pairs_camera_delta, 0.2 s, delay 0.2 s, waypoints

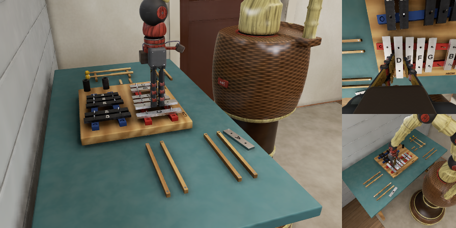R -49 -50 982, 0 89 46, -28 -44 85, 24. Base. Camera 488, -1 -89 -46

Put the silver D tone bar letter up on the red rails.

position x=+0 y=+9 z=+5 rotation rx=-0.1 ry=-0.3 rz=-0.6 grip=-9 | base forward=+0 left=-1 turn_left=+0.0
